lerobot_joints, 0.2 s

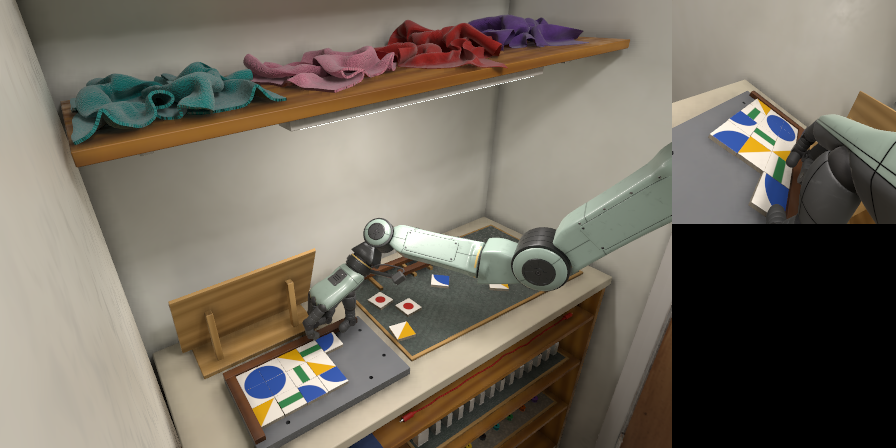R joints -32 33 58 44 -69 -69, 557 485 57, -1 20 -98, -5 98 20, 34, tips 20 20 134, 21 93 136, 8 52 87, -14 49 78. Torso joints 712. Camera -152 783 769, 79 -38 -48, -46 -89 -6
{"j1.pos": -32.3, "j2.pos": 33.2, "j3.pos": 58.1, "j4.pos": 44.5, "j5.pos": -69.2, "j6.pos": -69.0, "grip.pos": 29, "thumb_x.pos": 20.1, "thumb_y.pos": 19.6, "thumb_z.pos": 134.4, "index_x.pos": 20.9, "index_y.pos": 92.9, "index_z.pos": 135.9, "middle_x.pos": 7.8, "middle_y.pos": 52.0, "middle_z.pos": 87.4, "ring_x.pos": -13.5, "ring_y.pos": 48.8, "ring_z.pos": 77.8, "t1.pos": 711.7}

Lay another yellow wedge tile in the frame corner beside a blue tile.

{"j1.pos": -30.4, "j2.pos": 27.7, "j3.pos": 69.2, "j4.pos": 40.4, "j5.pos": -74.2, "j6.pos": -63.8, "grip.pos": 29, "thumb_x.pos": 20.2, "thumb_y.pos": 19.5, "thumb_z.pos": 134.4, "index_x.pos": 20.4, "index_y.pos": 93.2, "index_z.pos": 135.9, "middle_x.pos": 7.8, "middle_y.pos": 52.7, "middle_z.pos": 89.1, "ring_x.pos": -13.6, "ring_y.pos": 48.5, "ring_z.pos": 78.5, "t1.pos": 711.7}
